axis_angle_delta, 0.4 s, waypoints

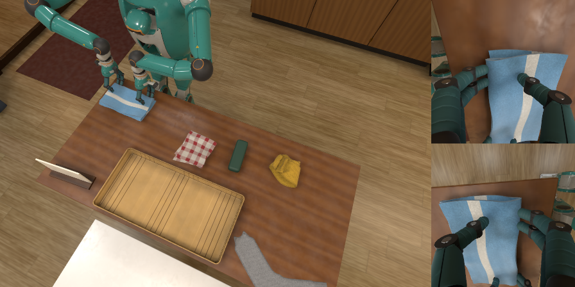R 370 -76 834, 13 0 -99, -99 1 -13, 44, tips 0 -31 146, 12 30 147, -12 30 147. L 369 106 828, 16 2 -99, 99 -1 16, 44, tips 0 31 146, 12 -30 147, -12 -30 147. Base. Camera 923 744 1878, -40 -18 -90, -42 91 0

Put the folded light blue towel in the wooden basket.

right position: 0.0 0.1 -0.8; rotation: 0.18 0.28 -0.94 0.5; gripper: 4.4; thumb: 0.0 0.0 0.0; index: 0.0 0.0 0.0; middle: 0.0 0.0 0.0
left position: 0.0 -0.2 -1.1; rotation: -0.07 0.66 -0.74 0.7; gripper: 4.4; thumb: 0.0 0.0 0.0; index: 0.0 0.0 0.0; middle: 0.0 0.0 0.0
base: 0.0 0.0 0.0
